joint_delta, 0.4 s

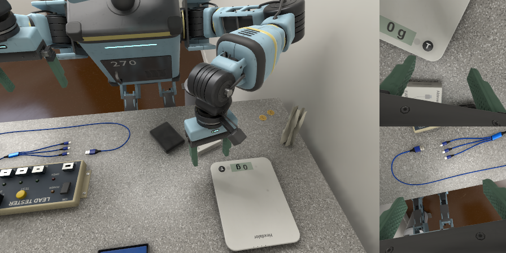R joints 156 42 -87 104 -58 107 -112, 426 -194 1133, 0 0 -100, 0 -100 0, 110. L joints 147 35 -109 93 102 -82 67, 577 200 981, 16 3 -99, 23 -97 0, 75. Torso joints 350. Camera 872 112 1462, -63 8 -77, 12 99 0

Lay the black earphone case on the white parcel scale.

L522470507613507504710534
